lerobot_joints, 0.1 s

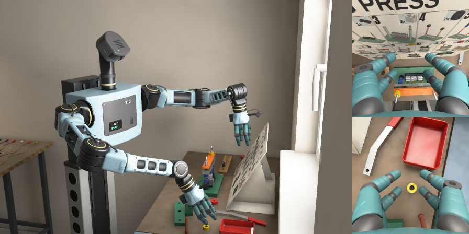R joints 77 27 -101 86 -120 45 -55, 575 -23 835, 42 32 -85, 60 -80 0, 33, tips 19 -24 131, 19 25 131, -19 25 131, -19 -25 131. L joints 66 63 -52 98 -106 102 -42, 512 362 1010, 16 6 -99, 34 -94 0, 51, tips 19 34 131, 19 -34 131, -19 -34 131, -19 33 131. Torso joints 692. Base. Camera 1299 -1157 1581, -59 77 -26, 80 60 -2
{"right_j1.pos": 77.1, "right_j2.pos": 27.2, "right_j3.pos": -101.0, "right_j4.pos": 86.4, "right_j5.pos": -119.6, "right_j6.pos": 44.6, "right_j7.pos": -54.8, "right_grip.pos": 29, "right_thumb_x.pos": 18.6, "right_thumb_y.pos": -24.4, "right_thumb_z.pos": 131.2, "right_index_x.pos": 18.6, "right_index_y.pos": 24.6, "right_index_z.pos": 131.2, "right_middle_x.pos": -18.6, "right_middle_y.pos": 24.6, "right_middle_z.pos": 131.2, "right_ring_x.pos": -18.6, "right_ring_y.pos": -24.7, "right_ring_z.pos": 130.9, "left_j1.pos": 66.3, "left_j2.pos": 63.0, "left_j3.pos": -51.6, "left_j4.pos": 98.1, "left_j5.pos": -106.1, "left_j6.pos": 101.6, "left_j7.pos": -41.7, "left_grip.pos": 46, "left_thumb_x.pos": 18.6, "left_thumb_y.pos": 33.7, "left_thumb_z.pos": 131.0, "left_index_x.pos": 18.6, "left_index_y.pos": -33.5, "left_index_z.pos": 131.3, "left_middle_x.pos": -18.6, "left_middle_y.pos": -34.0, "left_middle_z.pos": 131.1, "left_ring_x.pos": -18.6, "left_ring_y.pos": 33.2, "left_ring_z.pos": 131.0, "t1.pos": 692.4, "forward.pos": 0.0, "left.pos": 0.0, "turn_left.pos": 0.0}

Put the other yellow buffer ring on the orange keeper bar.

{"right_j1.pos": 74.8, "right_j2.pos": 25.9, "right_j3.pos": -101.7, "right_j4.pos": 83.4, "right_j5.pos": -121.0, "right_j6.pos": 42.2, "right_j7.pos": -55.1, "right_grip.pos": 30, "right_thumb_x.pos": 18.6, "right_thumb_y.pos": -24.6, "right_thumb_z.pos": 131.2, "right_index_x.pos": 18.6, "right_index_y.pos": 25.0, "right_index_z.pos": 131.5, "right_middle_x.pos": -18.6, "right_middle_y.pos": 25.0, "right_middle_z.pos": 131.5, "right_ring_x.pos": -18.6, "right_ring_y.pos": -24.9, "right_ring_z.pos": 131.5, "left_j1.pos": 66.3, "left_j2.pos": 63.0, "left_j3.pos": -51.6, "left_j4.pos": 98.0, "left_j5.pos": -106.1, "left_j6.pos": 101.6, "left_j7.pos": -41.7, "left_grip.pos": 45, "left_thumb_x.pos": 18.6, "left_thumb_y.pos": 33.2, "left_thumb_z.pos": 130.9, "left_index_x.pos": 18.6, "left_index_y.pos": -33.6, "left_index_z.pos": 131.2, "left_middle_x.pos": -18.6, "left_middle_y.pos": -33.2, "left_middle_z.pos": 130.4, "left_ring_x.pos": -18.6, "left_ring_y.pos": 33.0, "left_ring_z.pos": 130.7, "t1.pos": 692.4, "forward.pos": 0.1, "left.pos": 0.0, "turn_left.pos": 0.0}
